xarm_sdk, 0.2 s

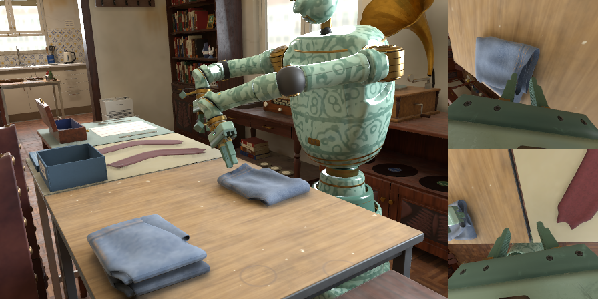R 466 -273 115, 17 31 -94, -1 -95 -31, 55. L 530 9 62, 0 55 -83, -1 -83 -55, 26. Base. Camera 1180 1042 443, -50 -82 -27, -85 53 -4
right.set_servo_cartesian([466.2, -272.8, 115.3, -161.6, -9.2, -3.4])
right.set_gripper_position(423)
left.set_servo_cartesian([530.5, 8.8, 62.4, -146.4, 0.4, -0.3])
left.set_gripper_position(202)
base.move(0.0, 0.0, 0.0)

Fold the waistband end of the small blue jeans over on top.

right.set_servo_cartesian([466.1, -272.6, 115.4, -161.7, -9.2, -3.4])
left.set_servo_cartesian([529.7, 9.0, 74.3, -151.3, 0.5, -0.4])
base.move(0.0, -0.1, 0.0)
